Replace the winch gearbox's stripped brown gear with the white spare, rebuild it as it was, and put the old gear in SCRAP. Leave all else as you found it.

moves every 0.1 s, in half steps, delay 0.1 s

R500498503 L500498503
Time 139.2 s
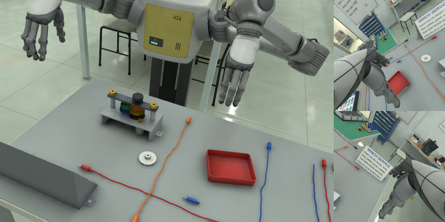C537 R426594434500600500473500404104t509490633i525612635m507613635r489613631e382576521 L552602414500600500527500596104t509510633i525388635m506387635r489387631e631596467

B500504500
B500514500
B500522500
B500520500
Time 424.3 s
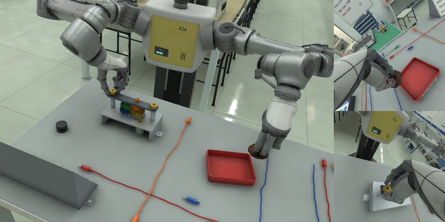C537 R467632443499600500578500563019t515531635i526567636m507565636r489544571e408584499 L578631388500600500537500593009t516464634i526437636m507439636r489454563e647601475

Rt502516496
R498498501500512500500t501515496i498490497r500500497
R497498502500552500500t501516495i498489496m499494497r500500497
R498500504497588500500t502517495m499493497r500500497e443476563
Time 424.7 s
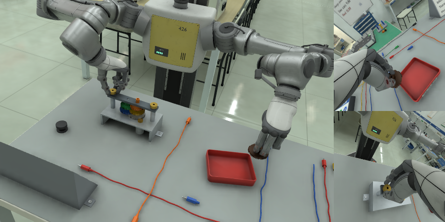C537 R467632443499600500580500560016t516533635i527566636m507566635r489544568e407584500 L578631388500600500537500593009t516464634i526437636m507439636r489454563e647601475

R497500505497606500500t502518494i497488496r500501497
R498498504499610498500t502518494r500501497e449452584
R497498502499610498500t502518494r500501497
R498498504496606498500t502518494r500501497e483430575
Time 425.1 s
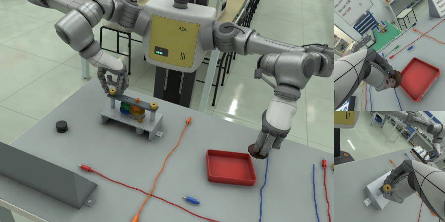C537 R467632443498600500600502505016t516533634i526566636m507565635r489544564e396577514 L578631388500600500537500593009t516464634i526437636m507439636r489454563e647601475

R498500504496600498500t502518494
R500500503497594500500t502518494r500501498e526412549
R500498503497588500500t501518495r500501499e540414535
R501498504497582500500t501518495
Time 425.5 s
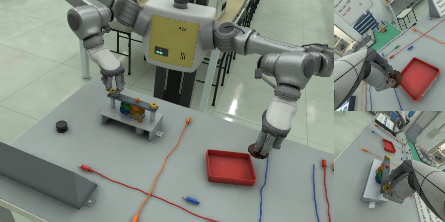C537 R467632443499600501572501430016t516534634i526566636m507565635r489546561e396561527 L578631388500600500537500593009t516464634i526437636m507439636r489454563e647601475

R501500504497582500500t501518494e519478498
R501500504497592500500t501518494i498488496
R501500504498604501500t501518494
R502498503498608501500t501518494e573464450
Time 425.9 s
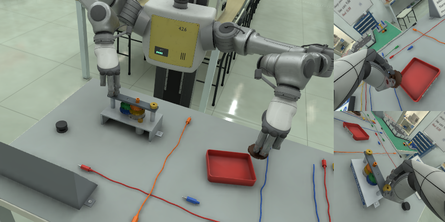C537 R467632443500600500518500402016t516533634i526566636m507565635r489546560e401553529 L578631388500600500537500593009t516464634i526437636m507439636r489454563e647601475

R501498502498608501500t501518494
R501498502498608501500t501518494e608458443
R501498502501608502500t501518494
R501498502501610502500t501519494
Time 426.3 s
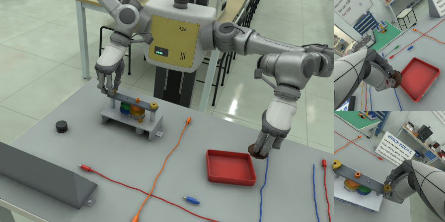C537 R467632443501600499444500417016t516533634i526565636m507565635r489546560e418545519 L578631388500600500537500593009t516464634i526437636m507439636r489454563e647601475

R501498502501610502500t501519494e610488443
R501498502501608502500t501519494
R501498502501608502500t501519494
R500500500501610502500t501519494
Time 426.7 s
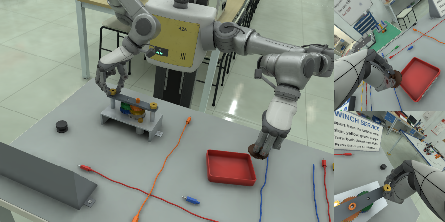C537 R467632444501600499404501471016t516533634i526565636m507565635r489546560e438542509 L578631388500600500537500593009t516464634i526437636m507439636r489454563e647601475

R500500500503608500500t501519494e585520456
R500500500503608500500t501519495e591516464
R501498502503598500500t501519494m500495498e607510474
R500498500500562500500t501519494e580508485
